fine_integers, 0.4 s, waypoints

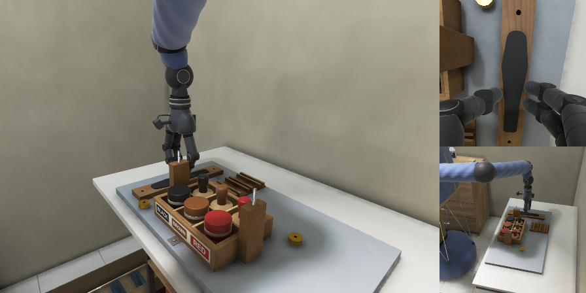R 781 56 81, 0 -1 -100, -6 100 -1, 31, tips 0 -27 176, 15 26 178, -15 26 178. Base. Camera 445 -565 376, 58 75 -31, 80 -60 3
78145,5639,8098,993,-31398,97,3103,0,-2735,17644,1517,2627,17813,-1517,2607,17773,0,0,0

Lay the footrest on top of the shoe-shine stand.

78102,5548,7692,936,-31364,88,3111,0,-2741,17640,1517,2589,17809,-1517,2578,17771,3,3,-1
